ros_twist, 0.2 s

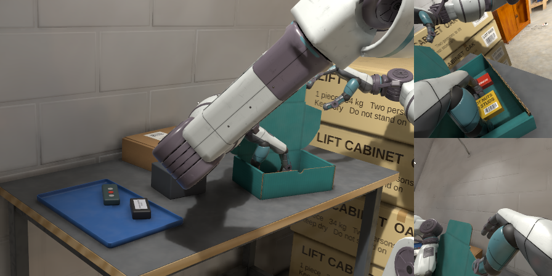R 716 -101 258, 8 79 -60, 55 47 69, 67, tips 22 15 153, 29 101 154, 6 102 154. L 601 101 23, 0 0 -100, -16 99 0, 64, tips 22 -16 153, 30 -100 154, 6 -102 154. Base. Camera -784 747 571, 92 -29 -27, -29 -96 6

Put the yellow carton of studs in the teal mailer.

right_twist: {linear: {x: 0.000, y: 0.000, z: 0.000}, angular: {x: 0.00, y: 0.00, z: 0.00}}
right_gripper: {position: 0.067}
right_thumb: {thumb_x: 0.000, thumb_y: 0.000, thumb_z: 0.000}
right_index: {index_x: 0.000, index_y: 0.000, index_z: 0.000}
right_middle: {middle_x: 0.000, middle_y: 0.000, middle_z: 0.000}
left_twist: {linear: {x: 0.001, y: 0.001, z: 0.015}, angular: {x: 0.00, y: 0.00, z: 0.00}}
left_gripper: {position: 0.065}
left_thumb: {thumb_x: 0.000, thumb_y: 0.000, thumb_z: 0.000}
left_index: {index_x: 0.000, index_y: 0.000, index_z: 0.000}
left_middle: {middle_x: 0.001, middle_y: 0.005, middle_z: 0.005}
cmd_vel: {linear: {x: 0.000, y: 0.000}, angular: {z: 0.00}}
